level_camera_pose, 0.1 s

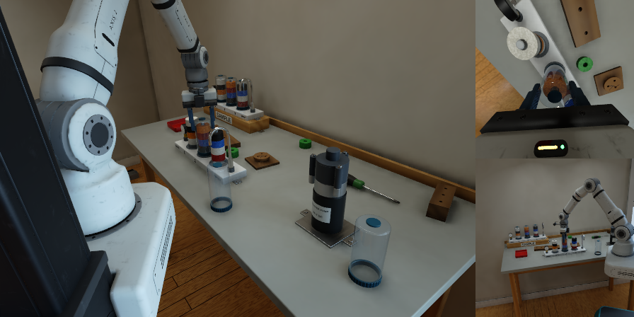R -140 333 957, 0 100 0, 99 0 11, 57. Base. Camera 465, -3 44 90, 100 6 0
R465583489500600500599500511057 B500500500

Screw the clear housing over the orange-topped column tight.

R465583489499600499600501500053
